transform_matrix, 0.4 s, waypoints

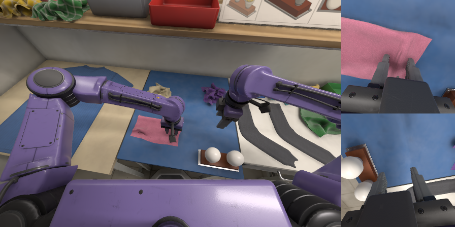R 356 -210 148, 0 0 -100, 98 -19 0, 50. L 358 -7 21, 0 0 -100, -20 -98 0, 36. Base. Head 0 57. Camera 120 0 565, 54 0 -84, 0 -100 0
right matrix: 0.192 0.981 0.001 0.356 0.981 -0.192 -0.004 -0.210 -0.003 0.002 -1.000 0.148; gripper: 0.050
left matrix: 0.981 -0.196 -0.002 0.358 -0.196 -0.981 0.004 -0.007 -0.003 -0.004 -1.000 0.021; gripper: 0.036
base: 0.000 0.000 0.000
head: 0.000 1.001

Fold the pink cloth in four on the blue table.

right matrix: 0.192 0.981 0.001 0.355 0.981 -0.192 -0.004 -0.210 -0.004 0.001 -1.000 0.148
left matrix: 0.981 -0.195 -0.003 0.356 -0.195 -0.981 0.003 -0.015 -0.003 -0.002 -1.000 0.024; gripper: 0.045
base: 0.000 0.000 -0.001
head: 0.002 1.002
